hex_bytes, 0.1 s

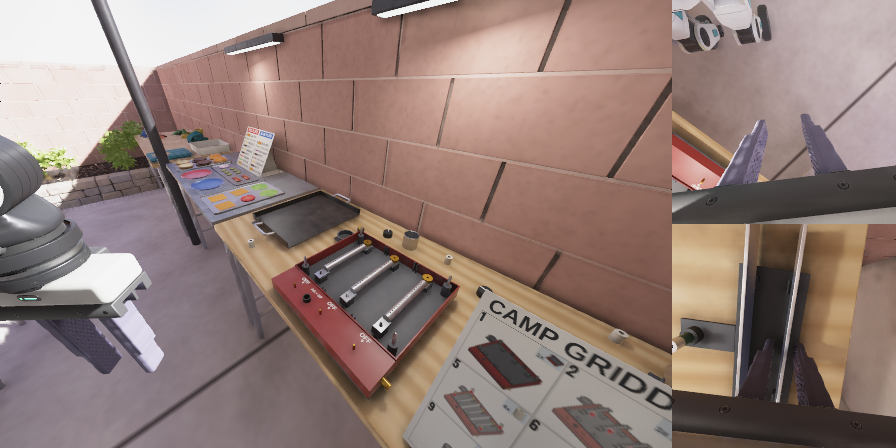R 633 499 129, 0 100 0, 57 0 -82, 26. L -278 315 162, 0 100 0, -100 0 -3, 47. Base. Camera 1379, 0 52 85, 100 0 0

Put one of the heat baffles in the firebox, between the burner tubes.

8007FD7FC800800800FFC800800800800800800A2F800800800
